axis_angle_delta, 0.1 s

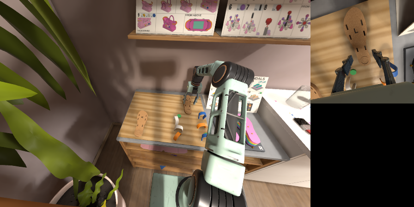R 661 -69 87, -1 0 -100, -1 -100 0, 73. Base. Camera 1 145 715, 69 8 -72, 12 -99 0

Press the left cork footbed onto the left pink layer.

position: 0.6 0.9 -0.3; rotation: 0.99 0.12 0.00 0.5
